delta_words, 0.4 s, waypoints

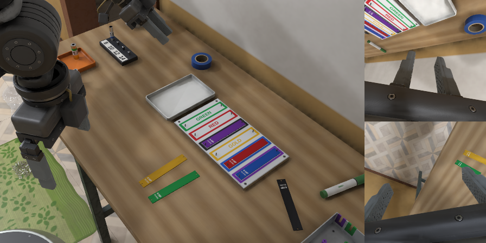R -182 472 396, 0 100 0, 26 0 97, 110. L -47 567 856, 66 73 -15, 18 4 98, 32. Camera 746, 0 72 70, 100 0 0

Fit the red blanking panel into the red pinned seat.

R right 0 L right 131 down 41 near 77 tipaway 2 ccw 18 tipright 18
